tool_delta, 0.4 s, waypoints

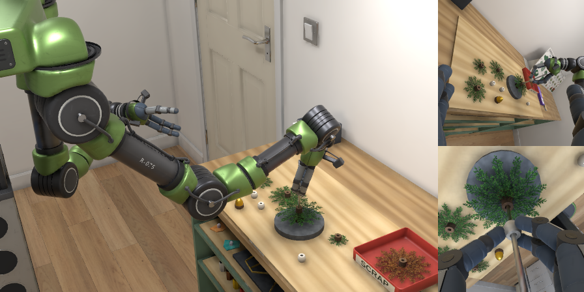R 168 872 1348, -28 96 0, -33 -10 -94, 10, tips 0 -14 145, 12 13 146, -12 12 146. L -185 783 1624, 96 22 -15, 8 -77 -63, 126, tips 0 75 145, 12 -74 147, -12 -74 147. Base. Camera 1005, -3 48 88, 100 6 0

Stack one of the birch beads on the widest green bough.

R512496540500500500490t500500499i500500500m500500500 L500500500 B500500500
